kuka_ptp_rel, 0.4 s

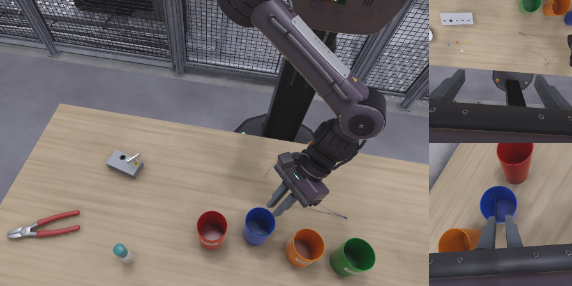R joints 101 3 -121 77 -77 -13 39, 600 -95 124, 41 -36 -84, -80 -59 -14, 14. L joints 152 22 -138 89 -79 55 138, 498 200 409, 0 0 -100, 0 -100 0, 110. Torso joints 796. Camera 865 -199 782, -52 -8 -85, -18 98 2

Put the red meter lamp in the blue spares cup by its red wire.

R: PTP_REL {A1 -3.31, A2 1.19, A3 4.55, A4 1.72, A5 2.06, A6 7.44, A7 27.42}
L: PTP_REL {A1 -0.05, A2 -0.10, A3 -0.03, A4 -0.12, A5 0.00, A6 0.05, A7 -0.04}
